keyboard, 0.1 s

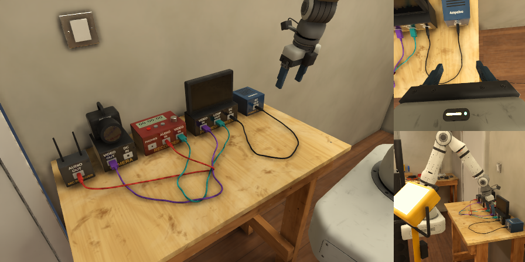R 278 321 782, -14 97 22, 84 0 54, 79. Base. Camera 500, -3 53 84, 100 6 0

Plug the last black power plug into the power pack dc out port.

esc
